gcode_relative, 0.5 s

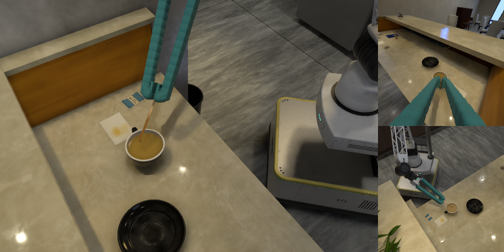R 752 494 971, 12 70 -70, 98 -18 -1, 4. Camera 557 1057 1570, 12 -61 -78, -98 -19 0

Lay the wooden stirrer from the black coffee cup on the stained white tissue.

G91 G1 X17.3 Y-3.1 Z-15.5 A3.6 B-1.2 C-18.6 S0.4
